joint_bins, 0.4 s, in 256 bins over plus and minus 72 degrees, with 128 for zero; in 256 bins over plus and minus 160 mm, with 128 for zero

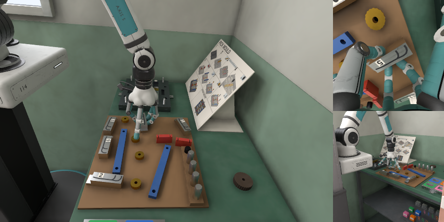R joints -12 33 121 0 26 -5, 490 96 33, 0 0 -100, 96 29 0, 31, tips 0 -24 147, 112 -36 129, 14 19 147, -14 19 147, -111 -36 131. Torso joints 707. Base. Camera 601 -517 502, -3 83 -56, 99 9 8

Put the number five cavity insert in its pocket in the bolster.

128 128 128 128 128 128 18 128 141 119 124 129 132 121 118 120 135 117 120 132 130 132 128 128 128 128
